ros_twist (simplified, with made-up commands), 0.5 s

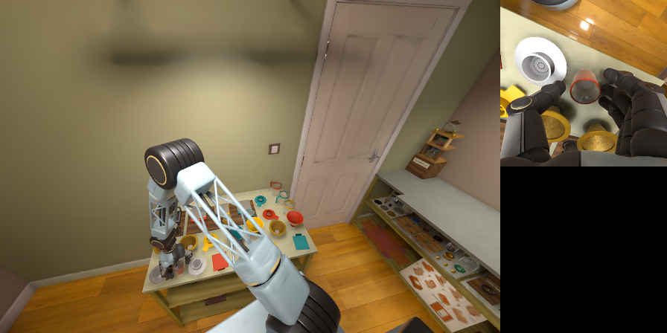R 571 308 49, 0 0 -100, -8 100 0, 65, tips 0 -45 176, 30 43 178, 0 43 178, -30 42 178. Base. Camera 18 163 1000, 73 -38 -58, -46 -89 0

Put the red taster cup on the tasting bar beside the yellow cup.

twist: {linear: {x: 0.000, y: 0.000, z: 0.000}, angular: {x: 0.00, y: 0.00, z: 0.00}}
gripper: {position: 0.044}
thumb: {thumb_x: 0.000, thumb_y: 0.026, thumb_z: 0.001}
index: {index_x: 0.000, index_y: -0.023, index_z: 0.000}
middle: {middle_x: 0.000, middle_y: -0.024, middle_z: 0.000}
ring: {ring_x: 0.000, ring_y: -0.025, ring_z: 0.000}
cmd_vel: {linear: {x: 0.000, y: 0.000}, angular: {z: 0.000}}
